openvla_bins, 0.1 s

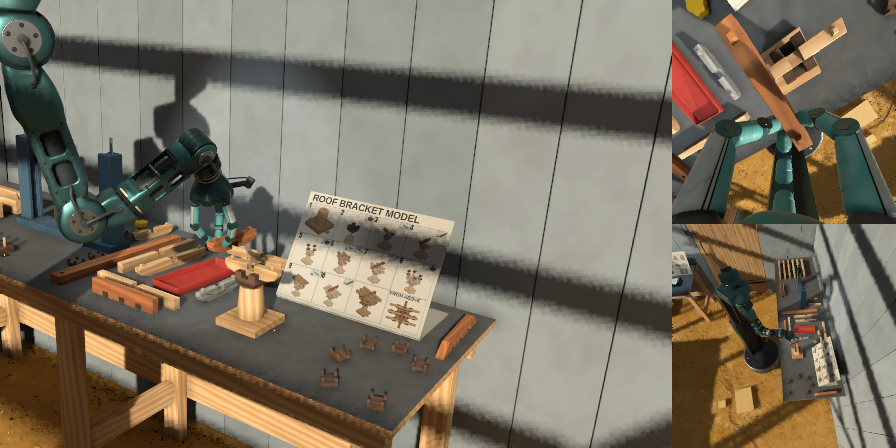R -273 34 1479, 4 93 35, -7 36 -93, 17, tips 0 -13 150, 22 13 153, -10 6 150. Base. Camera 696, 7 -96 -29

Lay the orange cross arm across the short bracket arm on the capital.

136 137 129 129 128 125 3 128 128 128 128 128 128 128 128 128 128 128 128
